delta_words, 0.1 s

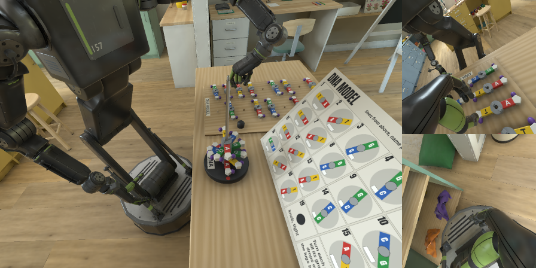R -328 762 420, 54 48 69, 12 77 -63, 96, tips 15 -12 123, 21 106 124, 4 106 125, -13 107 122, -28 104 102. L 137 430 714, -1 100 8, 99 0 11, 29, tips 15 -25 124, 23 -69 125, 7 -69 125, -10 -40 66, -21 -39 59. Base. Camera 1307, -6 71 70, 100 8 0

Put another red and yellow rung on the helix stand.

R right 0 tipaway 0 L right 4 down 11 away 12 cw 7 open 1t500500500i500500500m500500500r500500500l500500500 B500500500
